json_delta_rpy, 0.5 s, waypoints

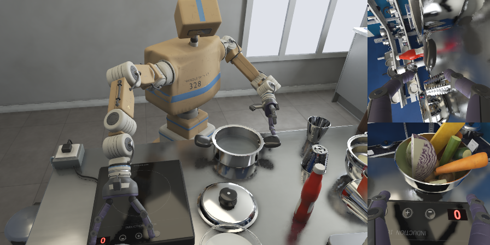R 500 -808 87, 61 -50 -62, -64 -77 0, 126, tips 0 -74 146, 0 74 147. L 555 -91 80, 60 -77 -22, -1 26 -96, 51, tips 0 34 146, 0 -33 147. Camera 893 -1002 715, -56 61 -56, 74 67 0

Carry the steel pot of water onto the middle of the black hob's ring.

{"right": {"position": {"x": 13.9, "y": -11.0, "z": -18.3}, "rotation": {"roll": -0.1, "pitch": 0.0, "yaw": 0.0}, "thumb": {"thumb_x": 0.0, "thumb_y": 0.1, "thumb_z": 0.0}, "index": {"index_x": 0.0, "index_y": -0.1, "index_z": 0.0}}, "left": {"position": {"x": 0.4, "y": 0.4, "z": -0.8}, "rotation": {"roll": 0.0, "pitch": 0.0, "yaw": 0.1}, "thumb": {"thumb_x": 0.0, "thumb_y": 0.0, "thumb_z": 0.2}, "index": {"index_x": 0.0, "index_y": -0.6, "index_z": 0.3}}}
